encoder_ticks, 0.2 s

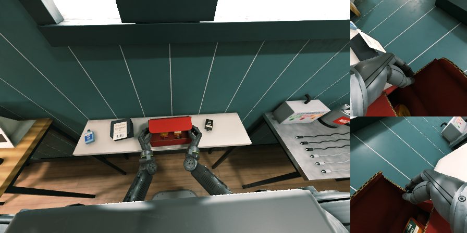R joints -8 12 -36 89 74 54 26, 469 -114 923, 90 41 12, 41 -91 6, 1, tips 12 31 104, 19 44 106, 3 45 105, -11 43 103, -22 43 92. L joints -15 0 -16 86 35 39 53, 466 116 921, 84 -51 18, -49 -86 -11, 3, tips 11 -30 105, 18 -45 105, 4 -47 107, -11 -45 103, -23 -48 92. Torso joints 830. Base. Head -4 53. Camera 125 -5 1492, 60 -4 -80, -6 -100 0
1953,2186,1637,3063,2885,2660,2346,1,12,31,104,19,44,106,3,45,105,-11,43,103,-22,43,92,1876,2049,1863,3028,2444,2489,2655,3,11,-30,105,18,-45,105,4,-47,107,-11,-45,103,-23,-48,92,830,0,0,2048,2007,2654

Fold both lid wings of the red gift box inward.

1952,2187,1637,3065,2886,2657,2344,0,15,43,100,17,34,101,4,43,104,-10,39,101,-23,42,92,1874,2054,1861,3033,2446,2480,2658,0,17,-43,101,17,-40,103,4,-36,101,-10,-41,101,-23,-48,92,830,0,0,2048,2006,2653
